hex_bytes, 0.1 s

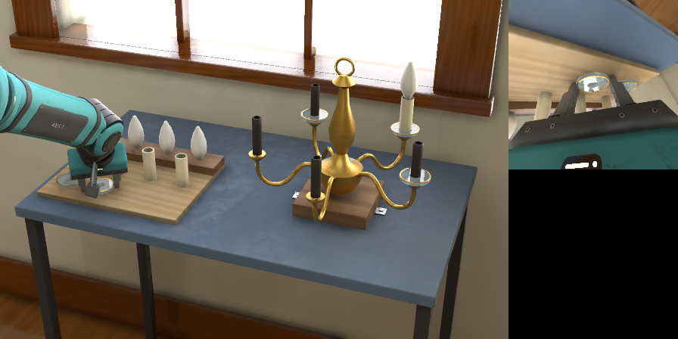R -330 883 1508, -13 84 52, -97 1 -24, 56. Base. Camera 912, -1 49 87, 100 1 0

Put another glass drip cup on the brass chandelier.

7AF7E076981D7F4830886800800800
